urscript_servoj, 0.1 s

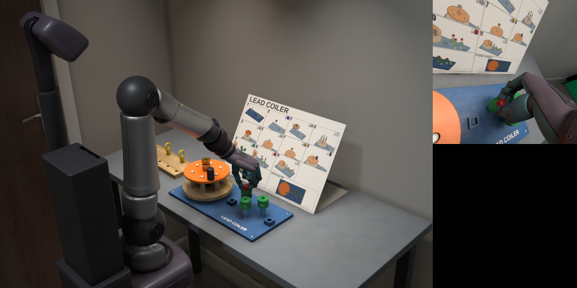R joints -6 5 9 121 -49 42 89, 464 21 897, 1 0 -100, 77 -64 0, 13, tips 15 32 125, 24 60 126, 6 59 126, -10 43 56, -22 42 51. Torso joints 543. Base. Camera -529 -981 1733, 59 68 -44, 74 -67 -5
servoj([-0.1042, 0.0890, 0.1624, 2.1039, -0.8568, 0.7308, 1.5520])
rq_move(221)
set_thumb([0.015, 0.032, 0.125])
set_index([0.024, 0.060, 0.126])
set_middle([0.006, 0.059, 0.126])
set_ring([-0.010, 0.043, 0.056])
set_little([-0.022, 0.042, 0.051])
set_torso([0.543])
set_base([0.000, 0.000, 0.0000])

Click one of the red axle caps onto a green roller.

servoj([-0.0990, 0.0700, 0.1634, 2.0850, -0.8227, 0.7520, 1.5060])
rq_move(201)
set_thumb([0.015, 0.029, 0.125])
set_index([0.023, 0.064, 0.126])
set_middle([0.006, 0.064, 0.126])
set_ring([-0.010, 0.043, 0.055])
set_little([-0.021, 0.041, 0.051])
